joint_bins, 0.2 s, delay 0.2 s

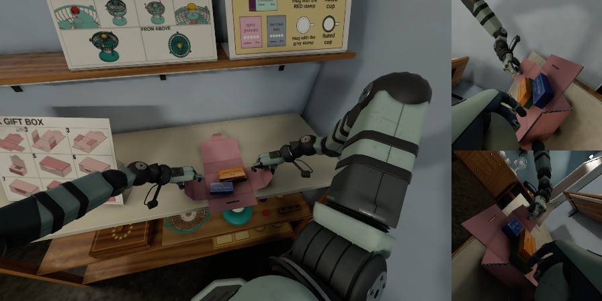R joints 150 47 -46 109 -54 -33 -92, 372 -376 815, 18 25 -95, 53 79 30, 25, tips 14 12 90, 14 63 91, 5 37 60, -9 34 53. L joints 102 7 55 81 -2 -30 -99, 469 -143 815, 4 -35 -94, 29 90 -32, 26, tips 14 -11 91, 14 -62 91, 6 -36 60, -8 -34 54. Torso joints 610. Base. Head -34 46. Camera 121 -47 1345, 58 -39 -72, -56 -83 0

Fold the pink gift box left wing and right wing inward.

131 143 128 126 120 129 129 150 128 123 133 128 134 134 128 128 128 128 128 128 118 133 132 128 116 128 125 150 128 133 133 128 123 134 128 128 128 128 128 128 128 128 128 128 128 128
